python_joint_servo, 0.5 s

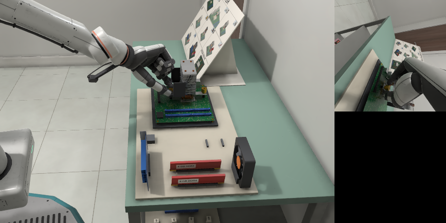R joints -6 -2 126 82 17 -156, 656 96 65, 63 -27 -72, 43 90 3, 10, tips 20 43 176, 23 85 178, 9 63 91, -14 59 81, -31 59 73. Torso joints 298. Base. Camera 427 -814 644, 19 79 -58, 97 -24 0
arm.servo_j([-0.097, -0.029, 2.193, 1.426, 0.293, -2.726])
arm.gripper.move(0.010)
arm.move_thumb(0.020, 0.043, 0.176)
arm.move_index(0.023, 0.085, 0.178)
arm.move_middle(0.009, 0.063, 0.091)
arm.move_ring(-0.014, 0.059, 0.081)
arm.move_little(-0.031, 0.059, 0.073)
torso.move(0.298)
base.move(0.000, 0.000, 0.000)

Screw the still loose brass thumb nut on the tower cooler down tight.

arm.servo_j([0.081, 0.090, 2.026, 0.966, 0.861, -2.852])
arm.gripper.move(0.011)
arm.move_thumb(0.021, 0.044, 0.176)
arm.move_index(0.022, 0.090, 0.178)
arm.move_middle(0.008, 0.061, 0.103)
arm.move_ring(-0.014, 0.057, 0.092)
arm.move_little(-0.030, 0.055, 0.084)
